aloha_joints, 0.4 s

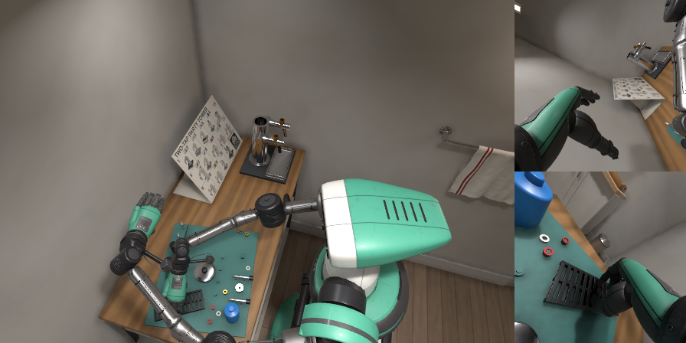R joints 75 -5 -80 38 107 -57 -84, 555 149 816, 16 14 -98, -30 95 9, 13, tips 15 27 124, 15 67 125, 6 44 74, -10 40 66, -22 39 60. L joints 82 25 -43 65 108 -67 -73, 642 31 1162, 42 -50 -76, 14 86 -49, 96, tips 15 12 123, 21 -106 124, 4 -106 125, -13 -107 122, -28 -104 102. Torso joints 252. Base. Camera 169 501 2084, 18 -62 -76, -95 -30 2
[1.426, 0.435, -0.745, 1.141, 1.890, -1.161, -1.268, 1.00, 0.015, 0.012, 0.123, 0.021, -0.106, 0.124, 0.004, -0.106, 0.125, -0.013, -0.107, 0.122, -0.028, -0.104, 0.102, 1.307, -0.081, -1.390, 0.656, 1.871, -1.003, -1.463, 0.14, 0.015, 0.027, 0.124, 0.015, 0.067, 0.125, 0.006, 0.044, 0.074, -0.010, 0.040, 0.066, -0.022, 0.039, 0.060, 0.252, 0.000, 0.000, 0.000]

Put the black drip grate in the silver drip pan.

[1.426, 0.435, -0.745, 1.141, 1.890, -1.162, -1.269, 1.00, 0.015, 0.012, 0.123, 0.021, -0.106, 0.124, 0.004, -0.106, 0.125, -0.013, -0.107, 0.122, -0.028, -0.104, 0.102, 1.307, -0.081, -1.391, 0.656, 1.871, -1.002, -1.463, 0.07, 0.015, 0.031, 0.124, 0.015, 0.062, 0.125, 0.006, 0.044, 0.074, -0.009, 0.040, 0.066, -0.021, 0.039, 0.059, 0.252, 0.000, 0.000, 0.000]
